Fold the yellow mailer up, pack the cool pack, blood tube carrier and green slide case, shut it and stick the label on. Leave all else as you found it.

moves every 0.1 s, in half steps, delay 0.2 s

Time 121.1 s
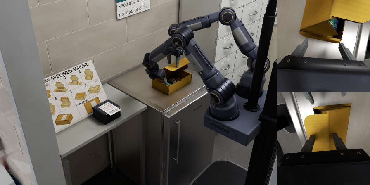C532 R545734707500600500431501573055e618650694 L523756695532586539574503433090e547656631

Le502514524
L504512500
hold
hold
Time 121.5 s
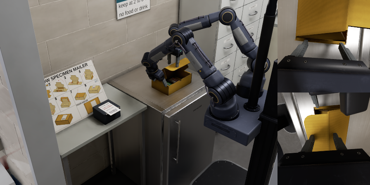C532 R545734707500600500431500573055e618650694 L525761699534588532569500427090e548659639

R498510508506502506500
R496524514514504514500
R496532516520504520500e510486474
R498536512524502522500
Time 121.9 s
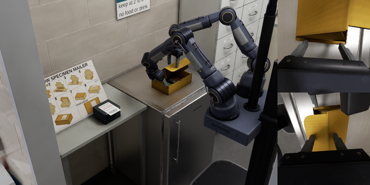C532 R544736708496600504432495573055e619649693 L525761699535588532569500427090e548659639

R500536510526502522500
R502534508526502524500
R502530508526500522500
R502528506524500520500
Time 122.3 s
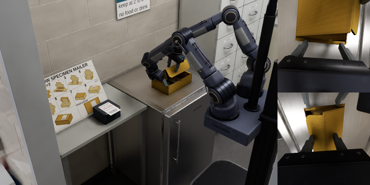C532 R544744709481596521436472571055e621646685 L525761699535588532569500427090e548659639

R504528502520500520500
R508528496518500518497
R508526496512500510509
R508526496
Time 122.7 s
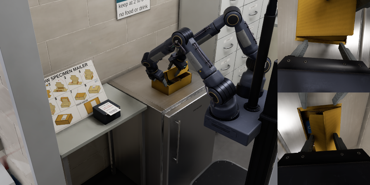C532 R544750709468588535441452565055e620646673 L525761699535588532569500427090e548659639

R508524496
R508520496
R512514492500502500500
R518508486
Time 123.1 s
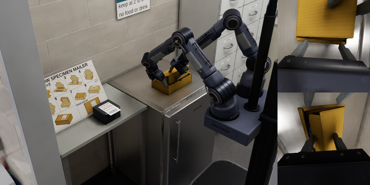C532 R545754707466586537441450564055e617647669 L525761699535588532569500427090e548659639

R520504482
R520506482
R516514486
R512524490
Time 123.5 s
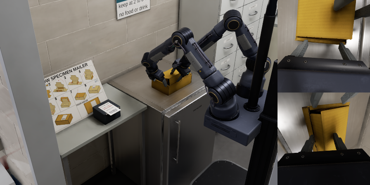C532 R548755704466586538442449564054e618647664 L525761699535588532569499427090e548659639

R510530492
R510532492
R508528494
R504522498
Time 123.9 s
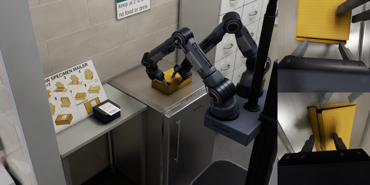C532 R550761703466586538442450564054e615650661 L525761699535588532569499427090e548659639

R504516498
R502512498
R502508500
hold
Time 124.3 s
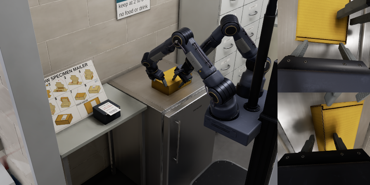C532 R551765702466586538442449564054e613652659 L525761699535588532569500427090e548659639

hold
R510466492 L486472496500502502500e516492508
R516428488498500498490 L468440486502502504500e530480506
R514406498494498498500 L465438460508496514500e532458474
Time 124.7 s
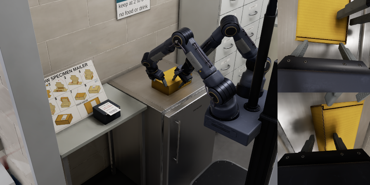C532 R551763701467586538442450564054e615650659 L523760698535588531568499427090e549659640

R510416516488498494500 L469468430512488524500
R499438544480500490460 L469492418512484528500
R489458568474500486460 L467502416514484530460
R485470582472498486470 L465506416514484530460
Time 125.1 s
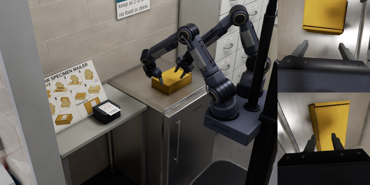C532 R553746705470591530440458568030e628641676 L516752686520590540572515432090e555649630

R485474582472496486500 L467506416514484528460
R485474580472498486500 L465502416514484526460
R485476580472498486500 L463500417514484526460
R485476582470498484500 L457496415514482528471
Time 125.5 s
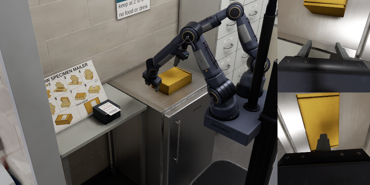C532 R549739722480598509435480573000e628646699 L508753668495586551574537444054e556643613

R487476574474498486500 L453494415512482528500
R493484548484498492500 L447490413510482528500
R500494514 L443486415508482528500
L441486419508480528500
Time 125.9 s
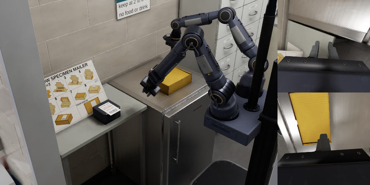C532 R545735738490599491433500574000e621657711 L497752649471577556571557459025e555643595

L437486423506480530500
L437490431502480530500
L435492435500480530500
L439494441498482530500
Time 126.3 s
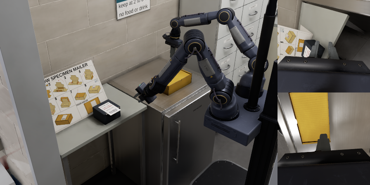C532 R546735737490599491433500574000e621657711 L484749633447566553563573472025e554644588

L441494445496482532500
L443496449496480532500
L449496455496482530500
L470498472498488520500
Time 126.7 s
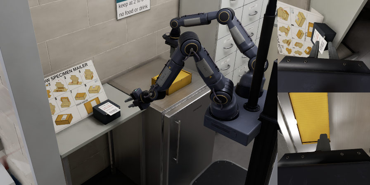C532 R546735737490599491433500574000e621657711 L471749621427553544548585478025e548647591

L492498490
hold
hold
hold
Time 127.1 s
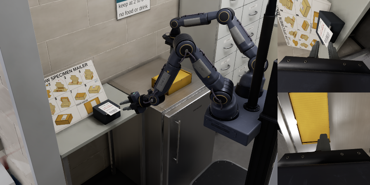C532 R546735737490599491433500574000e621656711 L467749617421547539542588480025e545650593

hold
L496512504506500514500
L490526508512500528500
L486534506516500532500
L488532506516500534500
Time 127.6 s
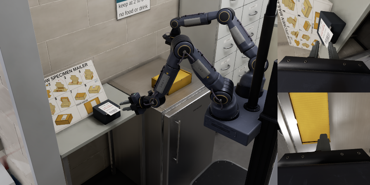C532 R546735737490599491433500574000e621657711 L465752618417537541533593483025e538655596

L488532506516500534500
L484530508516500532500
L468520518512500520500
L458510523504500510500
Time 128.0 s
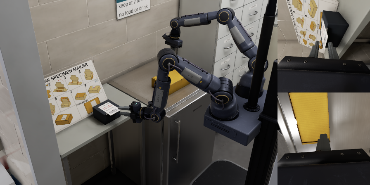C532 R545735737490599491433500574000e621656711 L462759619411511544510599495025e523675598

L472502518
L492498506
hold
L502498500500500500474
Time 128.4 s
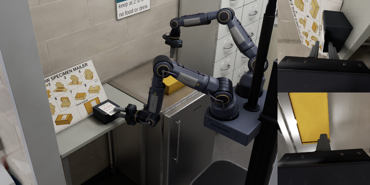C532 R545735737490599491433500574000e621656711 L455761623411507544506600497025e521679600

L502498500
hold
hold
L504498500
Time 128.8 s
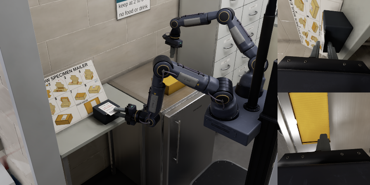C532 R545735737490599491433500574000e621656711 L455761622411507544506600497007e521679600

hold
hold
hold
L522468482500500496500
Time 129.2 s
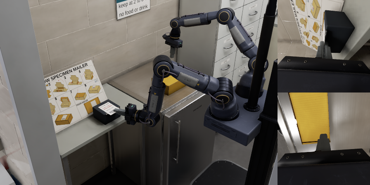C532 R546735737490599491433500574000e621657711 L455760622410505544504600497000e521679600

L542434471
L564434495496500492500
L569456541492500486500
L569476573490500484500
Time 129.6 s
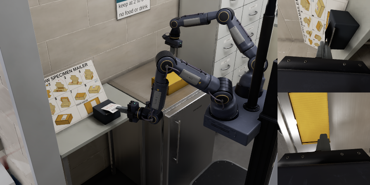C532 R546735737490599491433500574000e621656711 L462750620411509544508600496000e527668597

L569484583490500484500
L569486585490500486500
L571486583490500486500
L573488583490500488500e540468529
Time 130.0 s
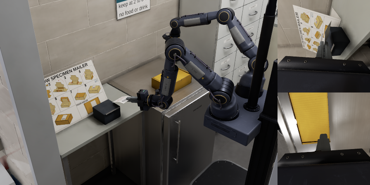C532 R546735737490599491433500574000e621657711 L477747637412523543519597488000e538656604

L573490581492500490500
R502498500 L573492581494500490500
L573492579494498492500
L577496577
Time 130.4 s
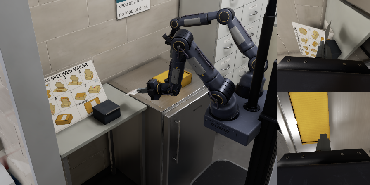C532 R546735737490599491433500574000e621657711 L492745655415533541528594482000e546650611

L577498575496500498500
L577498575498500500500
L579498575500500502500e525512574
L579502573502500504500e525520578
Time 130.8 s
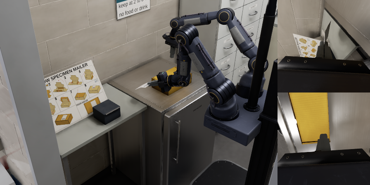C532 R546735737490599491433500574000e621657711 L508744672415536539530593480000e553649625

L579504573504500508500e531526584
L583504573506500510500e539532587
L581502571508502510500e541534581
L581504573510502512500e547538581
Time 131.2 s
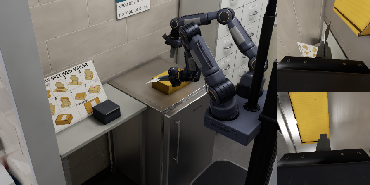C532 R546735738490599491433500574000e621657711 L525745688413530540525595482000e560654643

L579506571510502512500e553544579
L583506573512504514500e559548575
L583506571512504516500e563550569
L583508569512504516500e567554563
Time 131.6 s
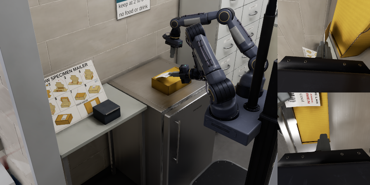C532 R546735738490599491433500574000e621656711 L543746704412519543516598489000e571663660

L577504565512502514500e563550551
L547502537508502508500
L516500510
hold
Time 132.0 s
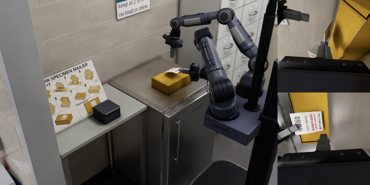C532 R546735738490599491433500574000e621657711 L558748717411507546506600496000e583672670

hold
hold
hold
L498500498
hold
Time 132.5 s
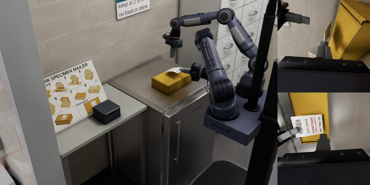C532 R546735738490599491433500574000e621657711 L558748717412507546506600497000e584672670

hold
hold
R490526484506500494500e472512484 L498524500
R482554474512500488500e450522473 L496546504
R478568472512500486500 L496544502
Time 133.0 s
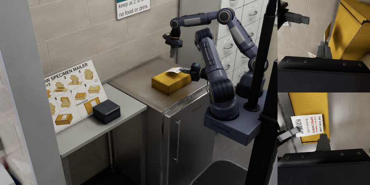C532 R546735738490599492433500574000e619657710 L557748717412507546506600497000e583674671

R484570478510500488500 L500528498
R492572484506500494500 L502514496
R498570492504500498500
R502558498
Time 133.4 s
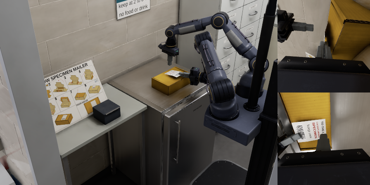C532 R541751732500600499433500574000e609664706 L557757718412507546506600497000e584680675

R502540498
R500518498
hold
hold
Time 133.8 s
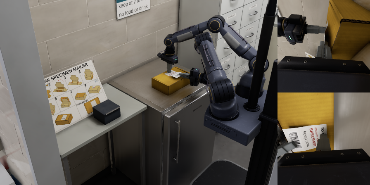C532 R541760732500600500433500574000e607667707 L557757718412507546506600496000e584680675

L502498496502500500510
hold
hold
hold
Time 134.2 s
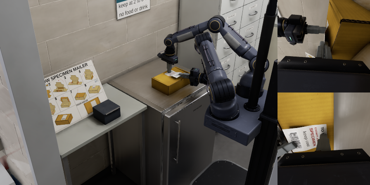C532 R541760732500600500433500574000e607667707 L556757718412507547506600496000e584681675

hold
hold
L504502496
L504502494
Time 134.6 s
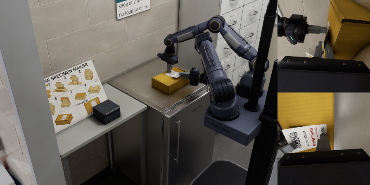C532 R541760732500600500433500574000e607667707 L557756718412506547506600497009e584680675

L514502486496500494500
L528502470492500484500
L535504458488500474500
L537502455484500468500
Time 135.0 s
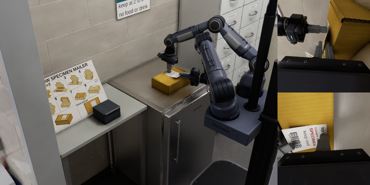C532 R541760732500600500433500574000e607667707 L558757716412510546508600495009e584678673

L530516466484500468500
L516542480486500472500e468500492
L504548494488500480500e470516502
L494530506
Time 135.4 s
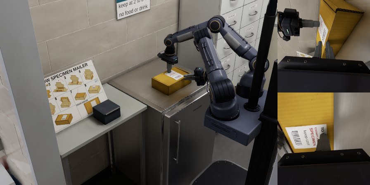C532 R541760732500600500433500574000e607667707 L565760708417534544530594485010e578672669

R510510488 L492510508
R524512474
R537512457
R545512447
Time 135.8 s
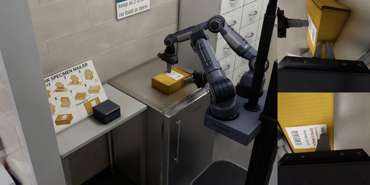C532 R542760732499600501433498574000e608665706 L564765709419541543536591481010e576674669

R545512447
R545510449
R545510447
R543510449
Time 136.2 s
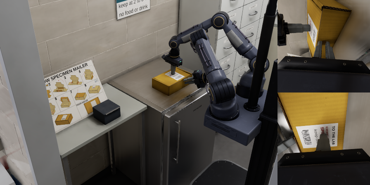C532 R549761724498600502433497574000e613658702 L565765709419541543536591481010e576674669

R537510457
R524508472
hold
hold
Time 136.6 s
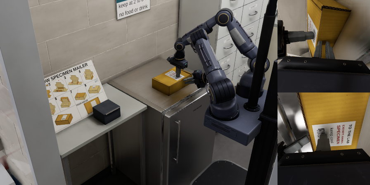C532 R556761716498600502433498574000e616654700 L565765709419541543536591481010e576674669

hold
R504464502 L500472478496498492500
R504424516 L499444454492498484540
R505400538 L487430444492500482540
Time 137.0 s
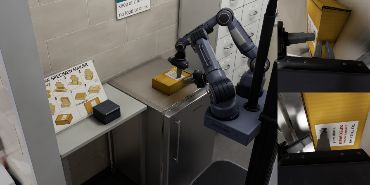C532 R556759716500600501433499574000e617653700 L565764707420543542538590480010e575671667

R515412552498500500540e536482512 L471434448492500482540
R525420564496500504540 L457434451490500482540
R535426568494500506540 L451434451490500482540
R541430565494500508540 L453438453490500482540
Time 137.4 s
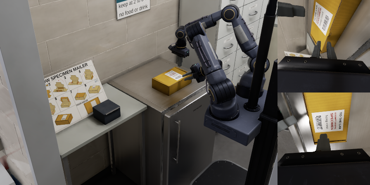C532 R559740727498600499433500574003e627648703 L559749696427556538550583474031e565653645

R541436563492500508540 L455440455490500482534
R525460538496500504540 L474462470
R508486514498500500534 L492486490500500496500
R500500500500500500500
